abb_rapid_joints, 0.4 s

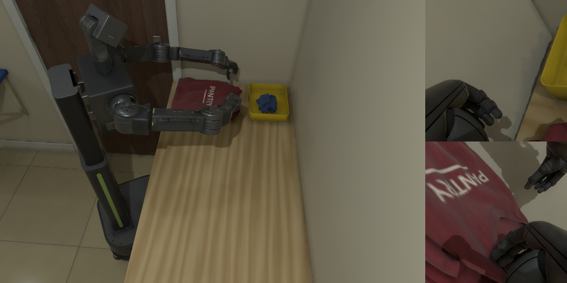R joints 82 22 -111 69 110 -25 -27, 603 -19 61, 4 7 -100, 48 87 8, 44, tips 12 11 105, 18 67 105, 4 68 105, -10 68 102, -23 70 92. L joints 67 19 -69 58 26 -70 68, 714 180 118, 8 4 -100, -90 -44 -9, 44, tips 13 -11 104, 18 -67 106, 3 -68 105, -11 -68 103, -23 -70 92. Torso joints 748. Base. Camera 0 -1111 1265, 27 59 -76, 91 -41 1
T_ROB_R: MoveAbsJ [81.6,22.1,-110.8,69.3,110.4,-25.2,-27.3], vmax, fine, tool0;
T_ROB_R: g_MoveTo 44.4;
T_ROB_R: Set_thumb [12.5,10.7,104.6];
T_ROB_R: Set_index [17.6,67.4,105.3];
T_ROB_R: Set_middle [3.8,68.1,105.4];
T_ROB_R: Set_ring [-10.1,68.5,102.4];
T_ROB_R: Set_little [-22.9,69.8,91.7];
T_ROB_L: MoveAbsJ [67.2,19.4,-68.6,58.3,26.3,-70.4,68.0], vmax, fine, tool0;
T_ROB_L: g_MoveTo 43.8;
T_ROB_L: Set_thumb [12.8,-11.0,104.4];
T_ROB_L: Set_index [17.7,-67.1,105.6];
T_ROB_L: Set_middle [3.2,-67.6,105.4];
T_ROB_L: Set_ring [-10.7,-68.0,102.6];
T_ROB_L: Set_little [-22.8,-69.6,91.7];
Set_torso [747.7];
Set_base [0.0,0.0,0.0];

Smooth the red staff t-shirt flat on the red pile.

T_ROB_R: MoveAbsJ [78.9,22.2,-108.7,67.8,111.1,-24.5,-30.5], vmax, fine, tool0;
T_ROB_R: g_MoveTo 44.6;
T_ROB_R: Set_thumb [12.6,10.7,104.5];
T_ROB_R: Set_index [17.5,67.6,105.3];
T_ROB_R: Set_middle [3.7,67.5,105.4];
T_ROB_R: Set_ring [-10.2,68.3,102.4];
T_ROB_R: Set_little [-22.9,69.7,91.8];
T_ROB_L: g_MoveTo 43.6;
T_ROB_L: Set_thumb [13.0,-10.7,104.4];
T_ROB_L: Set_index [17.7,-67.2,105.5];
T_ROB_L: Set_middle [3.2,-67.4,105.4];
T_ROB_L: Set_ring [-10.7,-67.8,102.6];
Set_base [-0.1,-0.1,0.0];
